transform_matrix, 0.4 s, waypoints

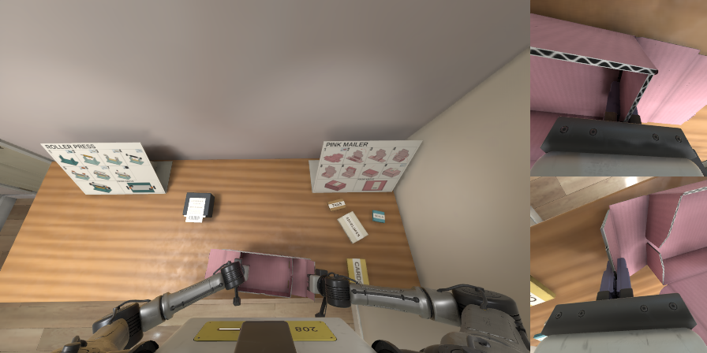R 85 -191 87, 2 21 -98, 10 97 21, 2. L 117 115 17, 0 -1 -100, 10 99 -1, 3. Base. Head 0 69. Camera 216 0 907, 36 0 -93, 0 -100 0
right matrix: -0.995 0.102 0.020 0.085 0.104 0.972 0.209 -0.191 0.002 0.210 -0.978 0.087; gripper: 0.002
left matrix: -0.994 0.105 -0.004 0.117 0.105 0.994 -0.010 0.115 0.003 -0.010 -1.000 0.017; gripper: 0.003
base: 0.000 0.000 0.000
head: -0.002 1.198

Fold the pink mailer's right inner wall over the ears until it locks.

right matrix: -0.995 0.104 0.012 0.090 0.104 0.989 0.105 -0.151 -0.001 0.106 -0.994 0.119; gripper: 0.000
left matrix: -0.995 0.100 0.002 0.117 0.100 0.995 0.001 0.115 -0.002 0.001 -1.000 0.008; gripper: 0.000
base: 0.000 0.000 -0.001
